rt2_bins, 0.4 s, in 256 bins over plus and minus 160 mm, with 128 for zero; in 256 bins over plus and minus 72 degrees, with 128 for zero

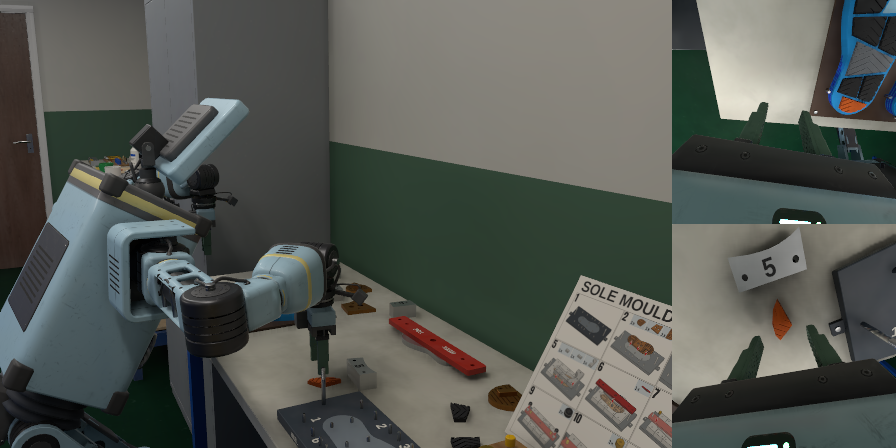R 313 -442 45, 0 -2 -100, -34 -94 1, 61. L 362 250 124, 0 0 -100, -28 -96 0, 44. Base. Camera -315 -1472 584, 53 82 -21, 84 -55 -1

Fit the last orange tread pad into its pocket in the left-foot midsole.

0 128 129 117 128 128 128 156 128 128 128 128 128 128 154 128 128 128
